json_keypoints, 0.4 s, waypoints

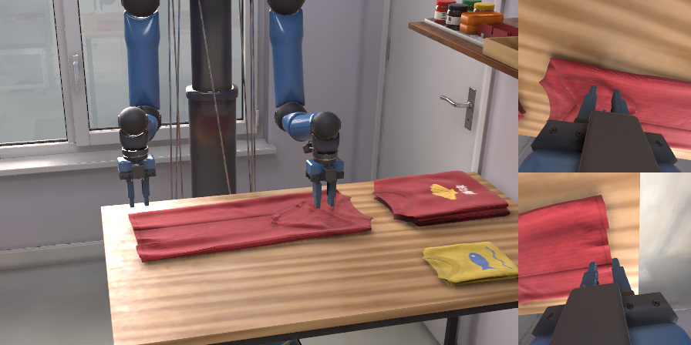R 463 -234 119, 9 1 -100, 16 -99 0, 28. L 478 272 100, 3 1 -100, 17 -99 -1, 29. Base. Camera 2230 -127 944, -91 11 -39, 12 99 1
{"right": {"points": [451.8, -235.9, 238.5, 458.6, -210.7, 118.9, 466.5, -258.0, 119.0]}, "left": {"points": [473.9, 270.8, 220.1, 482.1, 248.0, 100.0, 473.9, 296.6, 100.3]}, "base": [0.0, 0.0, 0.000]}

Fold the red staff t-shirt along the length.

{"right": {"points": [401.6, -240.2, 250.9, 412.9, -210.0, 132.1, 422.0, -264.6, 131.9]}, "left": {"points": [485.9, 185.5, 227.0, 498.8, 158.2, 107.2, 489.0, 216.1, 107.3]}, "base": [-0.1, 0.1, 0.000]}
